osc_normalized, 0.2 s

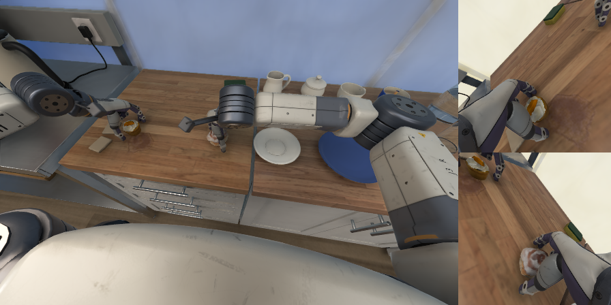R 442 109 18, 0 0 -100, 85 52 0, 92, tips 15 -6 124, 24 101 125, 6 100 125, -10 40 66, -22 39 60. L 431 414 18, 0 0 -100, -98 18 0, 80, tips 15 1 124, 24 -94 126, 7 -94 125, -10 -40 66, -22 -39 59. Base. Camera 120 13 413, 56 10 -83, 17 -98 0

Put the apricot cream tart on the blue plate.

[0.000, 0.000, 0.000, 0.000, 0.000, 0.000, -0.92, 0.000, 0.000, 0.000, 0.000, 0.000, 0.000, 0.000, 0.000, 0.000, 0.000, 0.000, 0.000, 0.000, 0.000, 0.000, 0.000, 0.000, 0.000, 0.000, 0.000, 0.000, -0.20, -0.001, -0.088, 0.006, 0.000, 0.063, 0.000, 0.000, 0.076, 0.000, 0.000, 0.000, 0.000, 0.000, 0.000, 0.000, 0.000, 0.000, 0.000]
